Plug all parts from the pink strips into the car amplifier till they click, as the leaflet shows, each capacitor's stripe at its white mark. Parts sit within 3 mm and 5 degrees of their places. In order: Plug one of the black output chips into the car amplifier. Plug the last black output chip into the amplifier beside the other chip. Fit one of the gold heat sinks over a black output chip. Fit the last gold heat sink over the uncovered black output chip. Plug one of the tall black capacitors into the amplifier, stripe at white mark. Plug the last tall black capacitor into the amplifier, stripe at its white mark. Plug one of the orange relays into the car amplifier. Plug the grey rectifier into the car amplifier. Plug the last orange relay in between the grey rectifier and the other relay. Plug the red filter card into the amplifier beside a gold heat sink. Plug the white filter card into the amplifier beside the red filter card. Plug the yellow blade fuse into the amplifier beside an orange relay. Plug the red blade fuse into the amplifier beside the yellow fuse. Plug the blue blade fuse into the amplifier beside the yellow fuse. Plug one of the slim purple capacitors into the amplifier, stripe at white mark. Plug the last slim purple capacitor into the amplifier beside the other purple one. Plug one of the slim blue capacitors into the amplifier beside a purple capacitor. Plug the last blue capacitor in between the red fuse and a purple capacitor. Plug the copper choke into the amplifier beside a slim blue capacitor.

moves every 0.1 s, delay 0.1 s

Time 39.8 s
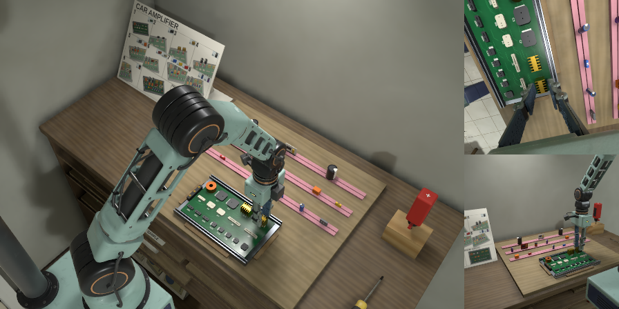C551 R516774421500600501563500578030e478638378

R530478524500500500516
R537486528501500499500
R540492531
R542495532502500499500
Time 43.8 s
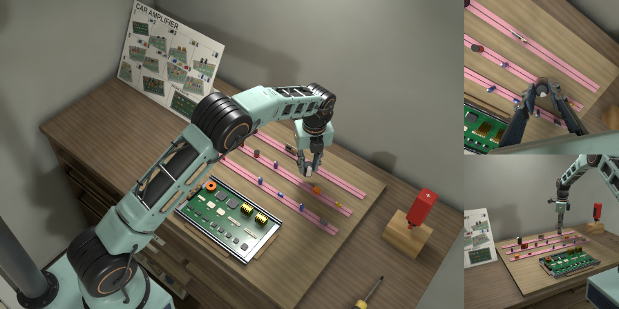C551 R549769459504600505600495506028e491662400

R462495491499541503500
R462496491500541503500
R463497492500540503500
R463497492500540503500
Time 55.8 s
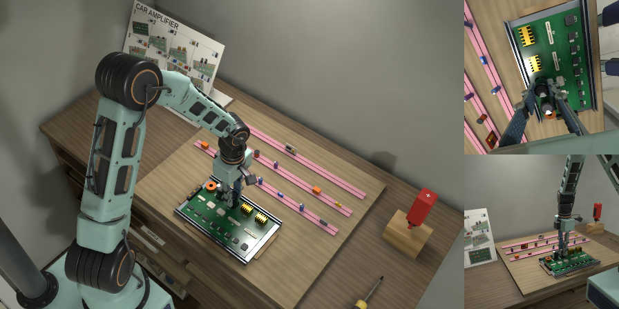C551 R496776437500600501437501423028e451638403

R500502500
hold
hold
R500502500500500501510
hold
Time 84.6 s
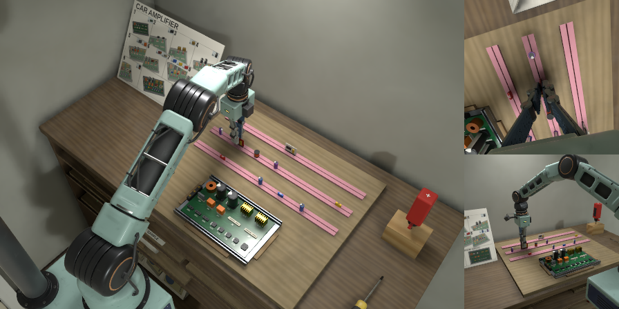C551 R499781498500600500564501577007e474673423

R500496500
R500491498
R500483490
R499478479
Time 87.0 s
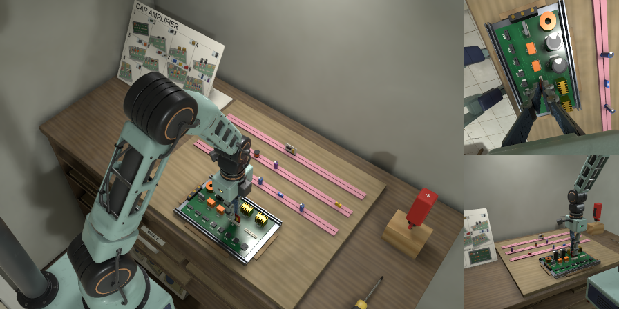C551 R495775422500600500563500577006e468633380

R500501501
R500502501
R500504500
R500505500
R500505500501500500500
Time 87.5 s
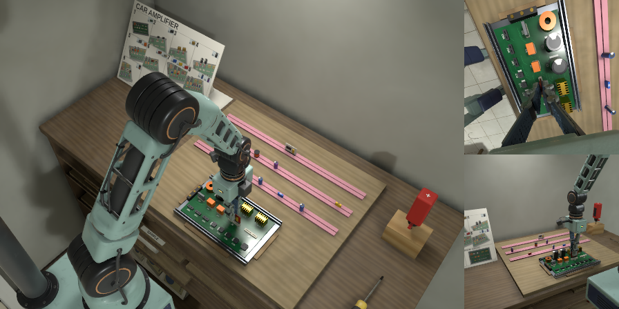C551 R495776422500600500563501577006e468633380

R500506500
R500507500
R500508500
hold
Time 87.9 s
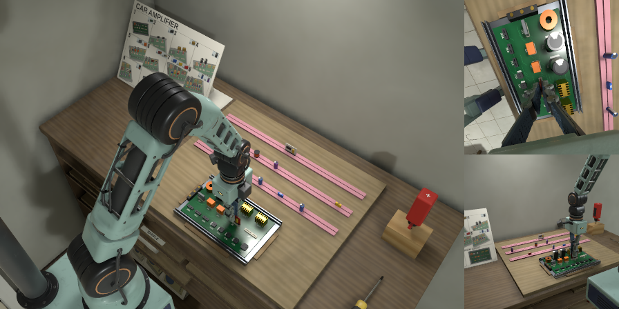C551 R495777422500600500563500578006e469634381

hold
R500503500
R500502500
hold
hold
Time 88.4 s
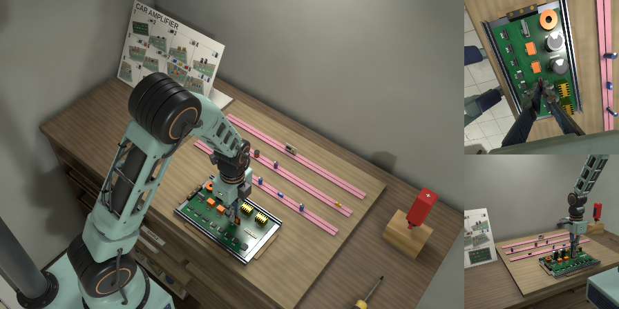C551 R495777422500600500563500578006e469634381

R500502500500500500514
hold
hold
hold
hold
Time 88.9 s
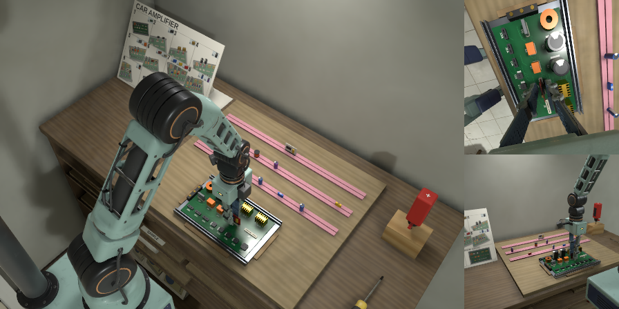C551 R495778422500600500563500578021e469634382

hold
R501494501
R500485500
R504474506
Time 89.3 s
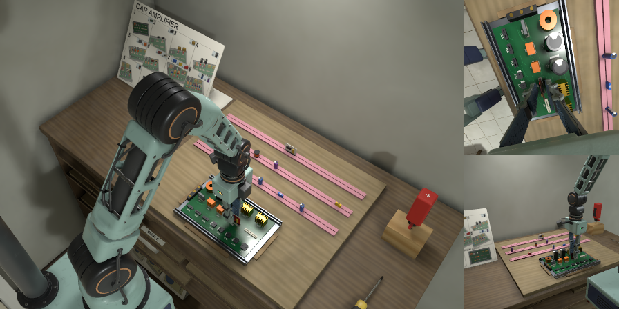C551 R496776423500600500563500578021e469634381

R511465517
R519467528500500500506
R525477536
R528487542e514514521
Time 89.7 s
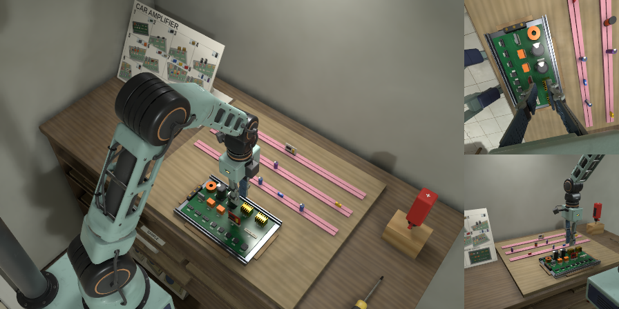C551 R502762431501600501563499578027e465631378

R530493544
R530497545
R530501544501500499500
R530504544
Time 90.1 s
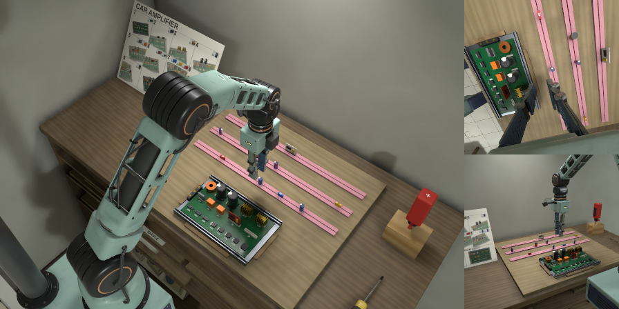C551 R515759451500600500563500578027e473639388

R530506543
R530508544502500499500
R530510544
R530513544
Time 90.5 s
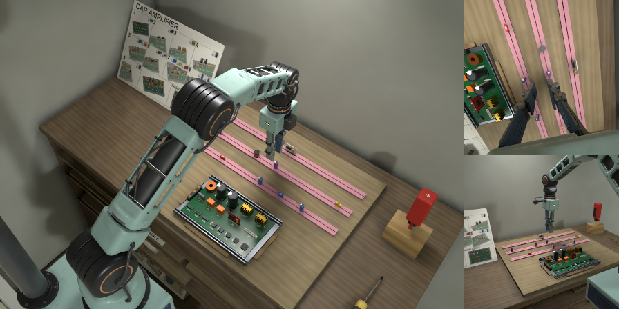C551 R528762470500600501563499578027e482654401

R530516542
R525518536
R517519525501500498500
R509516515
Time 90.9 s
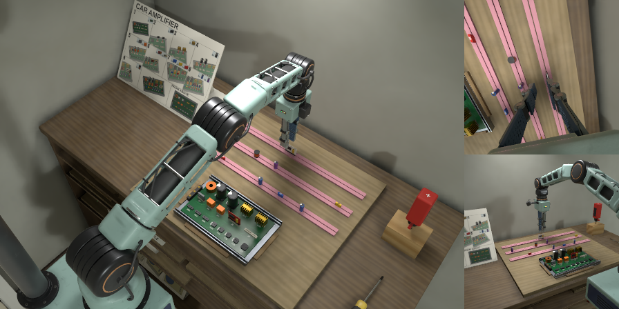C551 R539770487500600501563499578027e489679414

R504512506
R502506501
R501502500
hold
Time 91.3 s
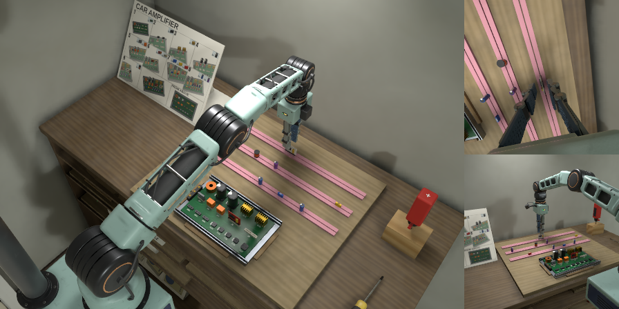C551 R541774489501600501563498578027e490687418

hold
hold
R500505500
R500511500
R500514500
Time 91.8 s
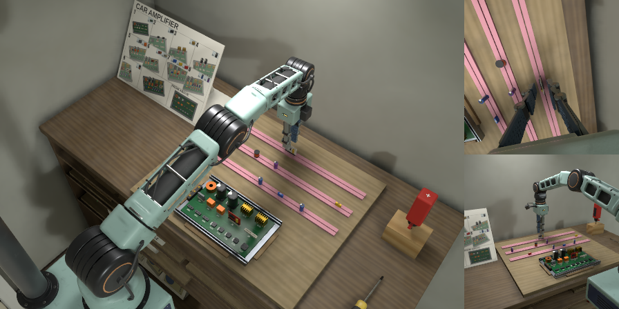C551 R541775489502600502563498577027e490687418

R500513500
R500510500501500500500
R500507500
hold
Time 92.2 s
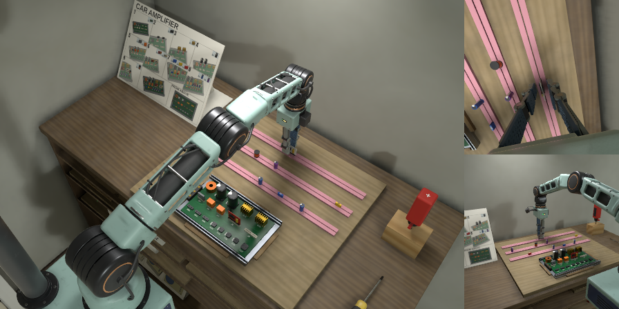C551 R541781489501600502563497577027e490689418

hold
R500500500500500500474
hold
hold
hold
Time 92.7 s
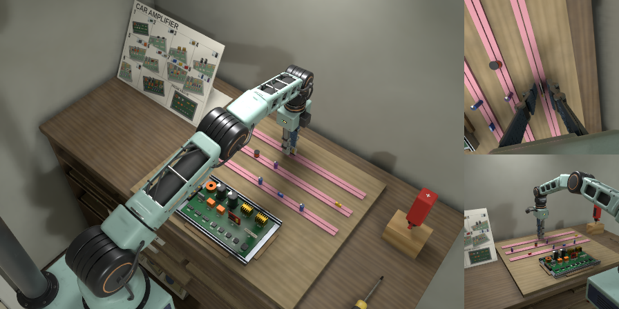C551 R541781489501600502563497577021e490689418

hold
hold
R500499500
R500496500
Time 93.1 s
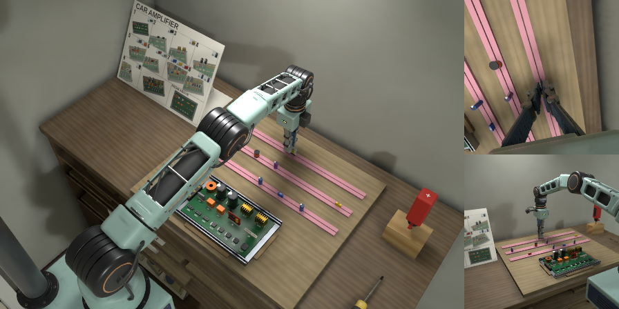C551 R541781489501600502563497577006e490689418

R499491500
R498484496
R495479489
R489478475
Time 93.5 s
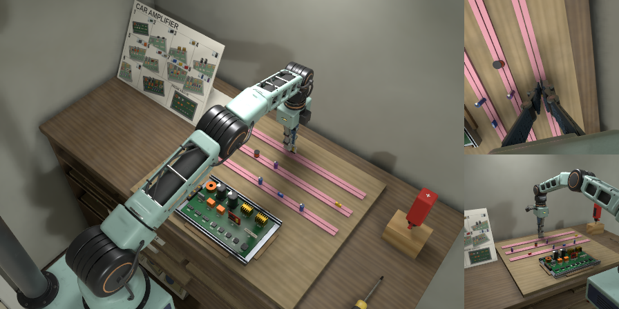C551 R540777489502600503563497577006e490686417

R483480461
R480484455499500501500
R479488453
R479491454
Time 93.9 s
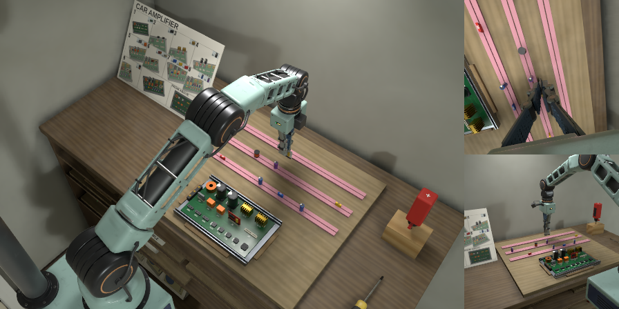C551 R534768474502600503563496577006e487663405

R479492453
R479494453498500502500
R479496452
R480498453
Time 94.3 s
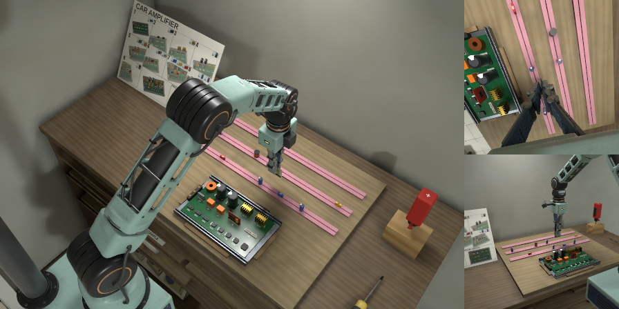C551 R525765453501600502563497577006e481646392

R479499452
R479501453
R479504453
R480509455499500501500
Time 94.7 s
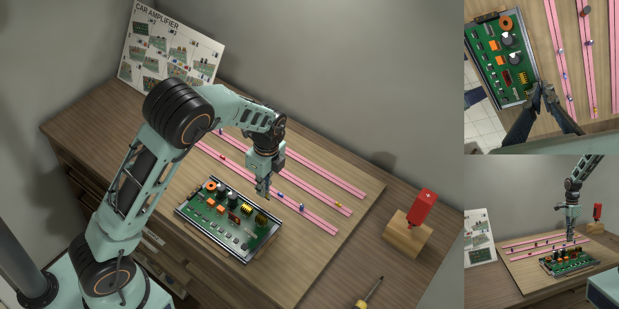C551 R515764432501600502563498577006e473636380

R481514459
R487518471
R493518485
R497515494
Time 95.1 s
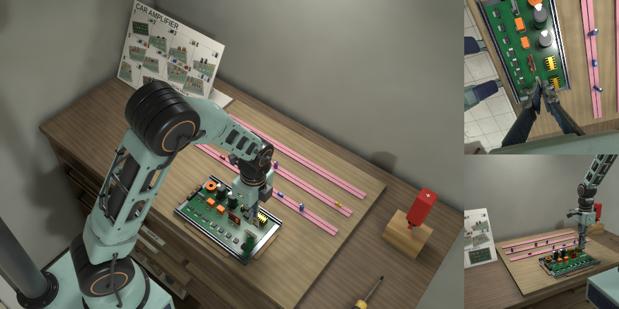C551 R508770415500600502563499577006e470632373

R499509498499500500500
R500504500
hold
hold
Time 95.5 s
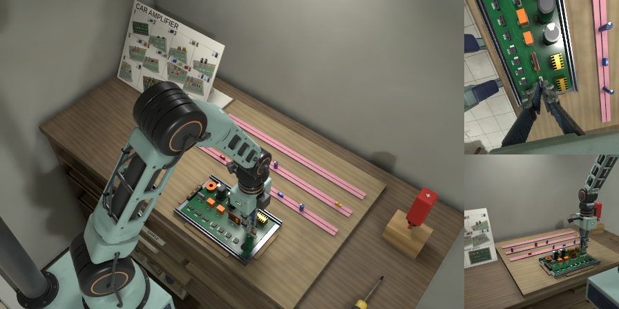C551 R507775413500600500563500577006e472633375

hold
R501501500
R501502500
R500503500
R500505500
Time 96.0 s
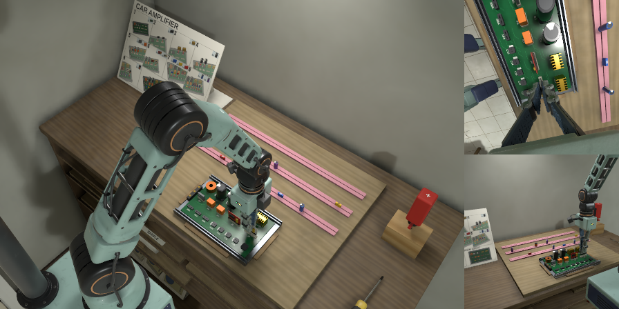C551 R507775413500600500563500577006e472633375

R500506500
R500506500
R500507500
R500509500
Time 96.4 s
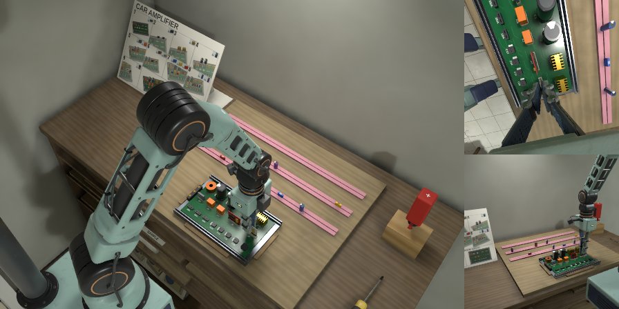C551 R507776413500600500563500578006e473634376

hold
hold
R500503500
R500502500
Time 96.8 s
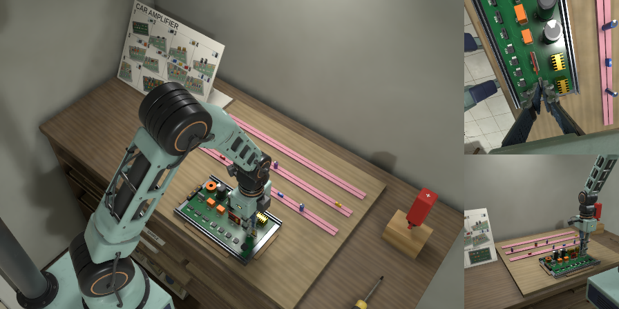C551 R507777413500600500563500578006e474635376

hold
hold
R500502500500501500514
hold
hold
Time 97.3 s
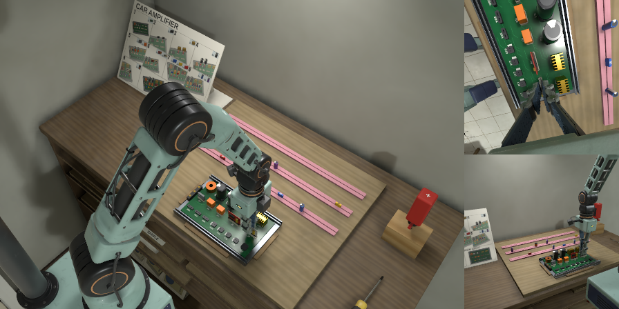C551 R507778413500600500563500577010e474635376

hold
hold
hold
R500494500
R500484500
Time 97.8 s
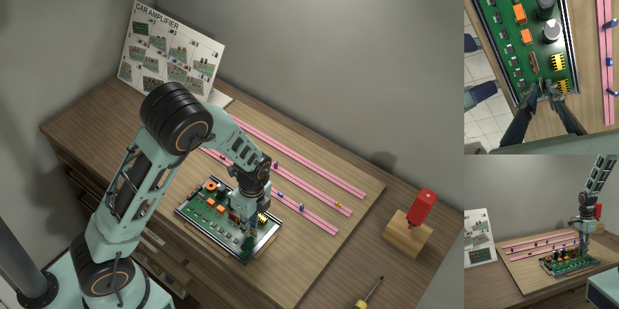C551 R507778413500600500564500577021e474635376

R508474503
R521468508
R535471513
R545482516
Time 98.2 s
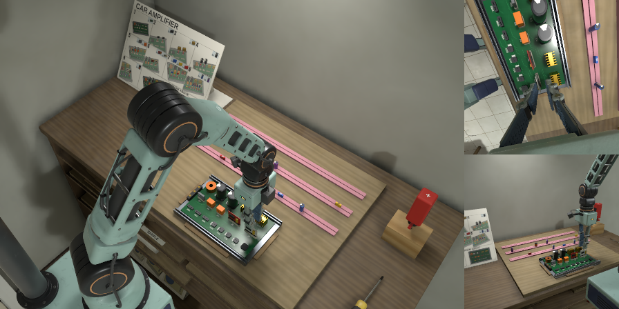C551 R511768415500600501564499577021e470632372

R550493518
R550500518
R551504518
R552508518
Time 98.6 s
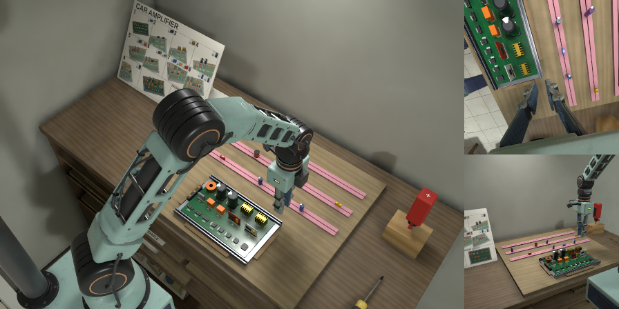C551 R532763422499600500563500577021e480639376

R551511517
R550513518
R548516518
R547520517
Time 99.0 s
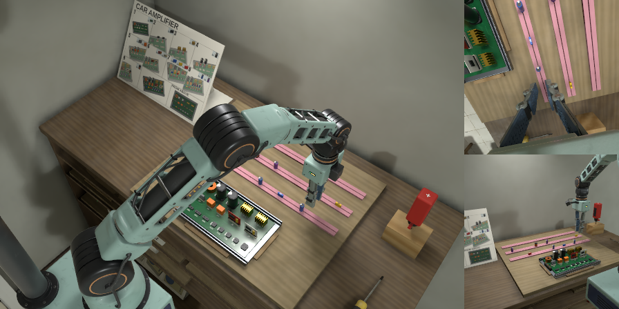C551 R555767430499600500564501577021e495654382

R541522515
R529522511
R516517506
R506512503
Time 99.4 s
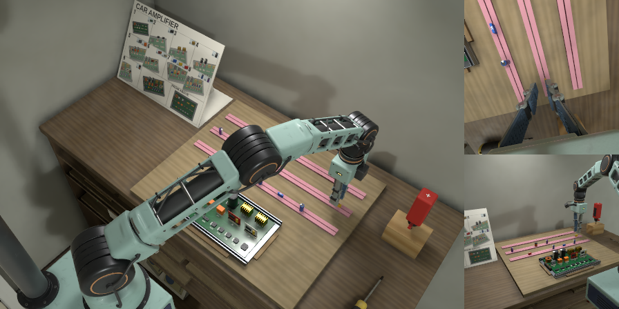C551 R572776436499600500564501577021e506674388

R501506501
hold
R500500500
hold
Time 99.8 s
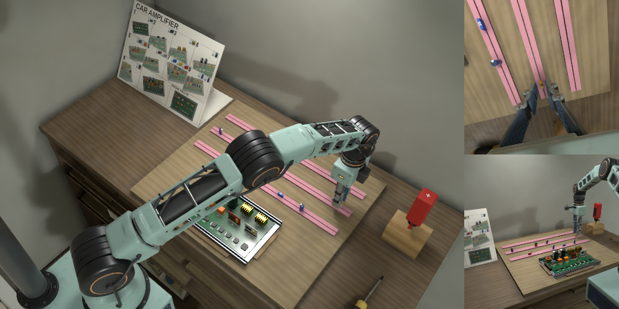C551 R573779437500600500564500577021e507677389

hold
hold
R500506500
R500511500
R500512500
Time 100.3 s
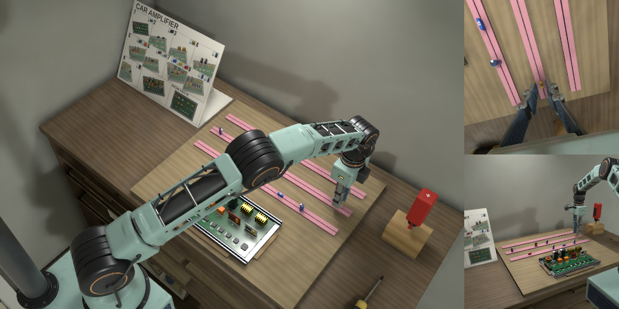C551 R573780437500600501564499577021e507677389

R500508500
R500504500
hold
hold
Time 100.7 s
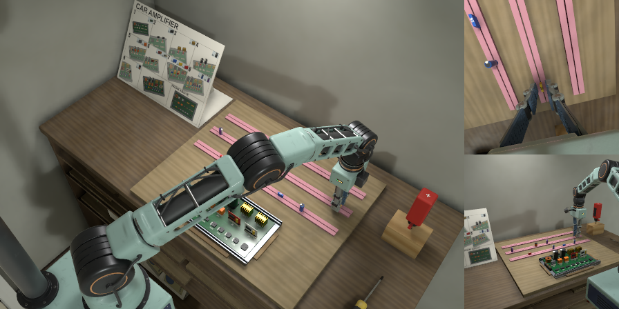C551 R573784437500600501564500577021e508679389

R500500500500500501480
hold
hold
hold
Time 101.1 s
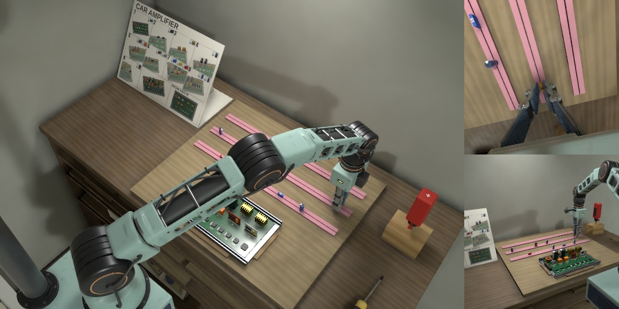C551 R573784437499600500564500577008e508679389

hold
hold
hold
hold
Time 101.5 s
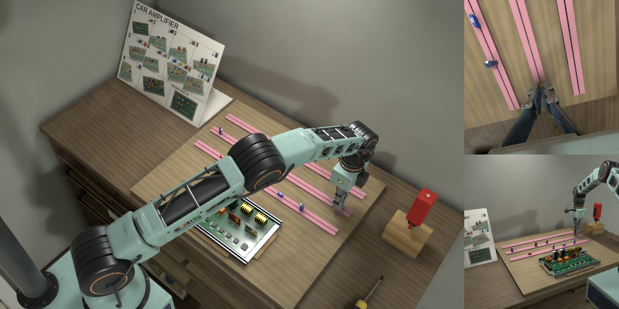C551 R573784437499600501564500577004e508679389

R500498500
R500494500
R495488500
R485482499
R471479498
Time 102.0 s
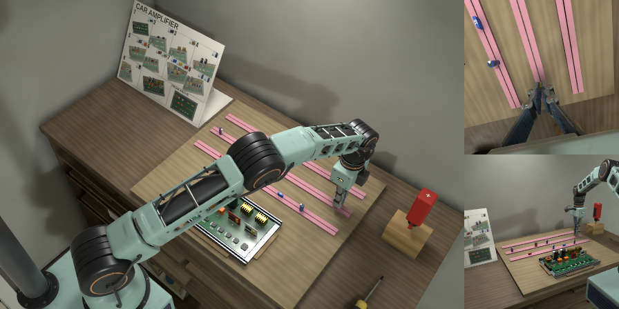C551 R572781437499600501564500577004e507677389

R458480497
R450483496
R447486496
R448488496
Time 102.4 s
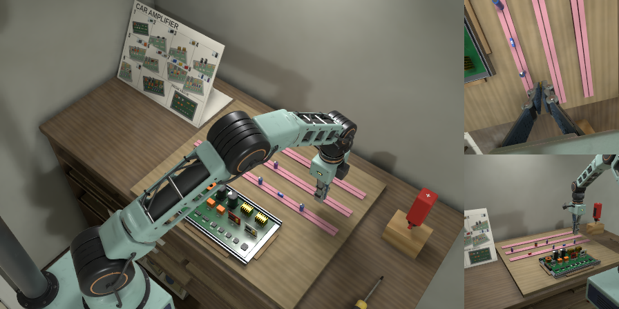C551 R555773436500600501564499577004e497658386

R447490496
R446492496
R447493496
R447494496
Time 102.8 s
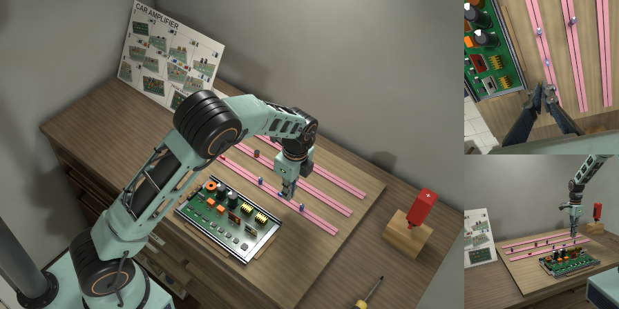C551 R532768434500600501564499577004e484644383

R446495496
R446497497
R445499497
R447501496
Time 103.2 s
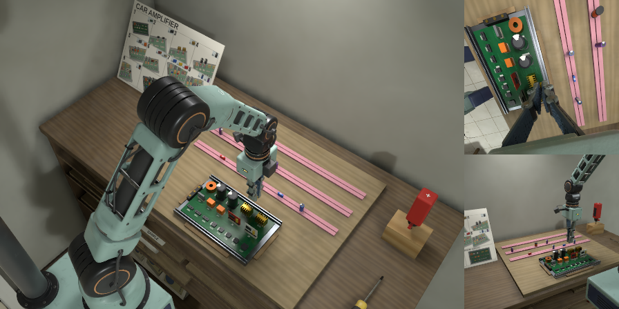C551 R508766432500600501564499577004e471634380

R446503496
R446506496
R447512496499500500500
R458517497
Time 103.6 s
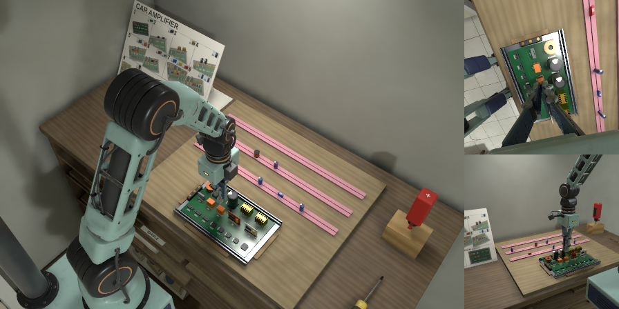C551 R484767430500600501564500577004e459629379

R474521499
R486520499
R495514500
R499506500
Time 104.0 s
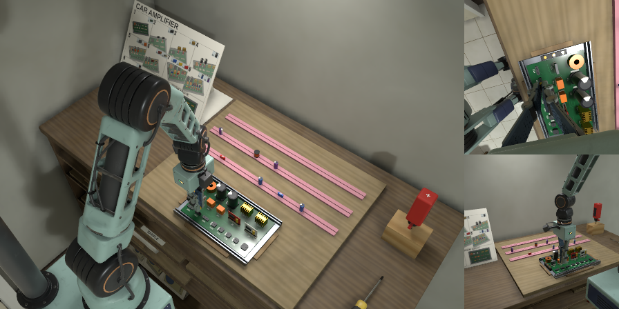C551 R470776429500600500564500577004e457631385

R501502500
hold
R500500500
hold
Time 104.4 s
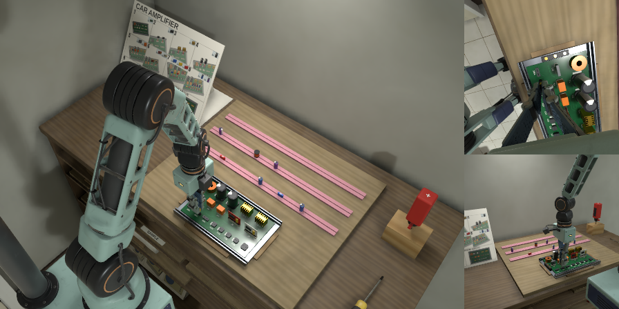C551 R470777429500600500564500577004e458631386

hold
R500501500
R500502500
R500504500
R500505500
R500505500
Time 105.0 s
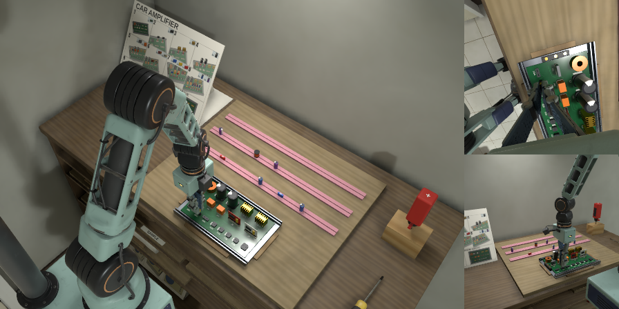C551 R470778429500600500564500577004e459632387

R501506500
R501507500
R500508500
hold
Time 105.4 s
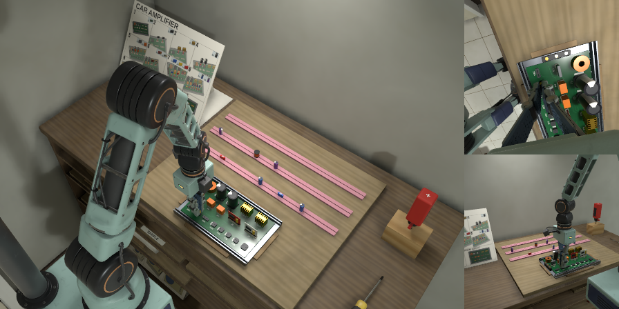C551 R470780429500600500564500577004e459633388

hold
R500503500
R500501500
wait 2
R500501500500500500510
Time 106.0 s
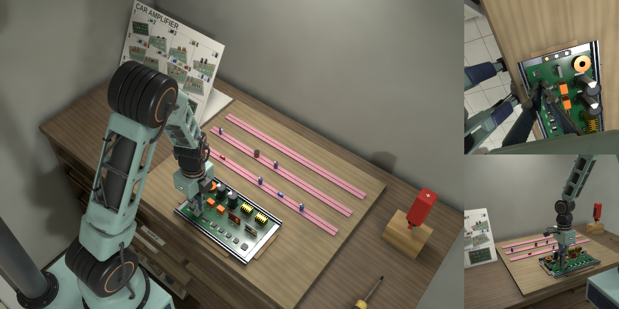C551 R470780429500600500564500577004e460633388

R500501500500500500509
hold
hold
R500495500
